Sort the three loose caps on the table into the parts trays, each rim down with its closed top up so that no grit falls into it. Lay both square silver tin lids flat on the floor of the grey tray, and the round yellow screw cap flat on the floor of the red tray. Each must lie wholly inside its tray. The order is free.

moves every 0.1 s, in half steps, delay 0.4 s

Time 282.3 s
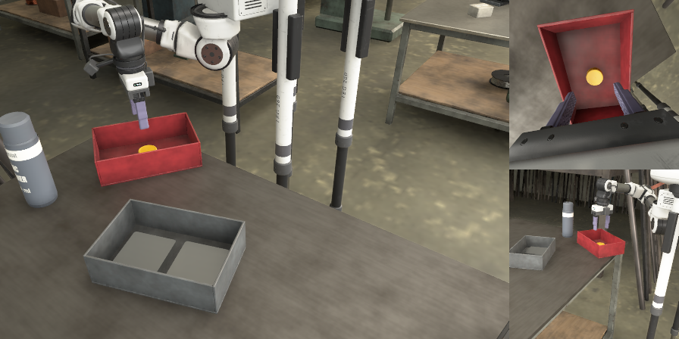C536 R430630486500600499458500591077e385590562

R500500500
hold
hold
hold
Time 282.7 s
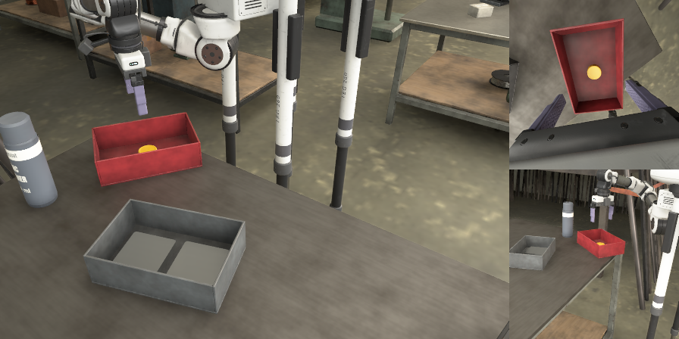C536 R430620486500600500458500591110e387586561

hold
hold
hold
hold
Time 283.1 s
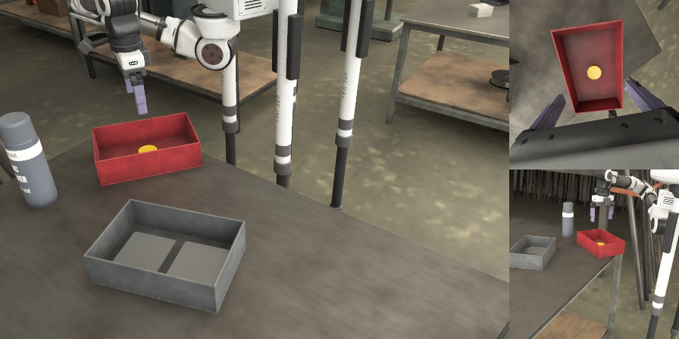C536 R430620486500600500458500591110e387585561

hold
hold
hold
hold
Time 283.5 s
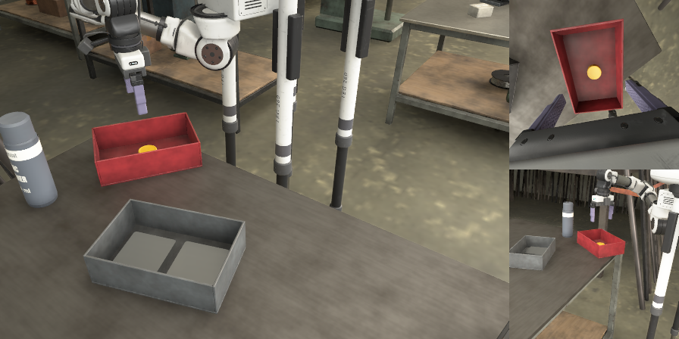C536 R430620486500600500458500591110e387585561

hold
hold
hold
hold
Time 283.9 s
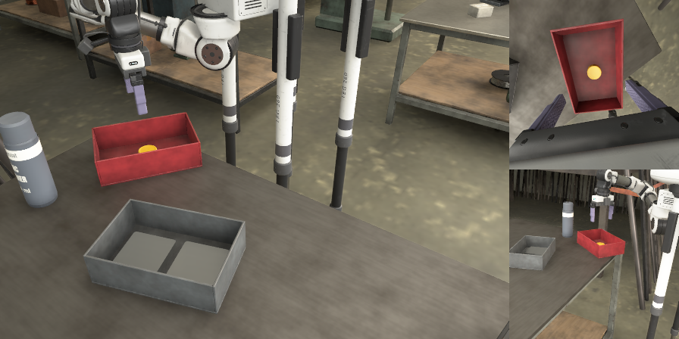C536 R430620486500600500458500591110e387585561

done
